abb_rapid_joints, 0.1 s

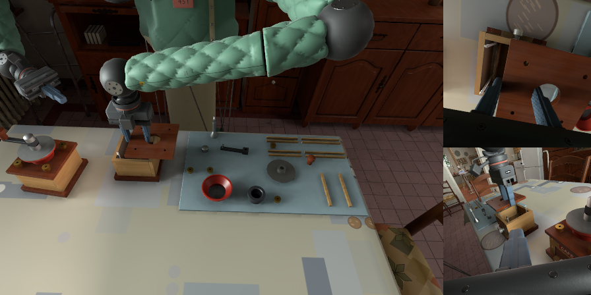R joints 81 131 -119 140 -5 33 59, 324 -469 184, 70 68 -22, 70 -72 0, 0. L joints 94 1 -104 110 89 -75 92, 497 -258 137, -1 0 -100, 28 96 0, 46. Torso joints 650. Base. Camera 1078 -175 716, -63 19 -75, 25 97 3
T_ROB_R: MoveAbsJ [81.0,131.2,-118.8,139.5,-5.1,32.5,58.9], vmax, fine, tool0;
T_ROB_R: g_MoveTo 0.0;
T_ROB_L: MoveAbsJ [94.3,1.1,-103.8,110.0,89.5,-75.5,92.2], vmax, fine, tool0;
T_ROB_L: g_MoveTo 46.1;
Set_torso [650.3];
Set_base [0.0,0.0,0.0];

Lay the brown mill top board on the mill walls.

T_ROB_R: MoveAbsJ [80.5,131.6,-117.7,139.9,-5.0,32.6,59.6], vmax, fine, tool0;
T_ROB_R: g_MoveTo 0.1;
T_ROB_L: MoveAbsJ [95.2,-1.9,-103.4,108.2,90.7,-75.4,93.2], vmax, fine, tool0;
T_ROB_L: g_MoveTo 34.6;
Set_torso [643.4];
Set_base [0.0,-0.1,0.0];
